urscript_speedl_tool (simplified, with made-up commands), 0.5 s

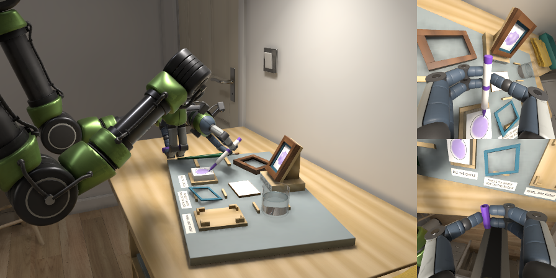R -97 317 895, -11 98 18, 39 21 -89, 7, tips 0 -13 129, 12 11 130, -12 12 130. L 67 366 1039, 74 60 -31, 3 -49 -87, 6, tips 0 12 128, 12 -11 130, -12 -11 130. Base. Camera 1310, -1 30 95, 100 2 0

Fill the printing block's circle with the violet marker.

right: speedl(in_tool([0.000, 0.000, 0.000, 0.00, 0.00, 0.00]), a=5)
right: rq_move(255)
right: set_thumb([0.000, 0.000, 0.000])
right: set_index([0.000, 0.000, 0.000])
right: set_middle([0.000, 0.000, 0.000])
left: speedl(in_tool([-0.040, 0.001, -0.042, 0.00, 0.00, 0.00]), a=5)
left: rq_move(255)
left: set_thumb([0.000, 0.000, 0.000])
left: set_index([0.000, 0.000, 0.000])
left: set_middle([0.000, 0.000, 0.000])
set_base([0.000, 0.000, 0.000])
